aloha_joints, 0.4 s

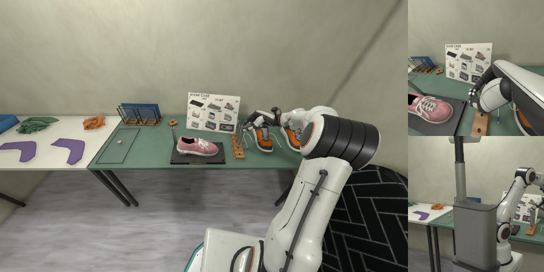R joints 18 31 90 48 67 -67, 728 25 215, -9 70 -71, 99 13 0, 6, tips 21 46 176, 22 82 178, 10 64 89, -14 61 79, -31 59 72. Torso joints 491. Base. Camera 25 169 763, 72 12 -68, 16 -99 0
[0.323, 0.545, 1.562, 0.843, 1.171, -1.169, 0.04, 0.021, 0.046, 0.176, 0.022, 0.082, 0.178, 0.010, 0.064, 0.089, -0.014, 0.061, 0.079, -0.031, 0.059, 0.072, 0.491, 0.000, 0.000, 0.000]

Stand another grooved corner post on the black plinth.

[0.233, 0.366, 1.658, 0.826, 1.126, -1.025, 0.00, 0.022, 0.058, 0.173, 0.024, 0.069, 0.174, 0.009, 0.064, 0.089, -0.014, 0.061, 0.080, -0.030, 0.059, 0.073, 0.491, 0.000, 0.000, 0.000]
